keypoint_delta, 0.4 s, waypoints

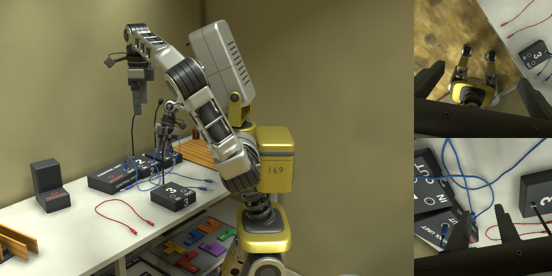R -207 743 1784, -23 94 -26, 75 0 -66, 35. L -201 366 1250, 0 100 0, 2 0 100, 110. Base. Camera 1688, 0 35 94, 100 0 0

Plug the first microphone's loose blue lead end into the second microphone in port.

R445576476452473501427473480 L500500500 B500500500
